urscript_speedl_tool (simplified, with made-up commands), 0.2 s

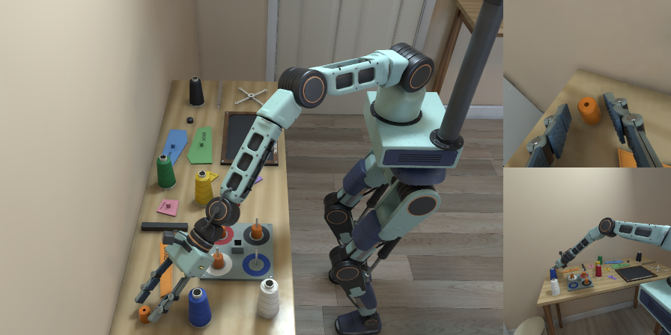R -232 1013 627, -61 62 -49, -63 0 78, 50. Base. Camera 1057, 1 67 74, 100 -1 0

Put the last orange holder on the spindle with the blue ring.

speedl(in_tool([-0.020, 0.002, 0.039, 0.00, 0.00, 0.00]), a=5)
rq_move(162)
set_base([0.000, 0.000, 0.00])
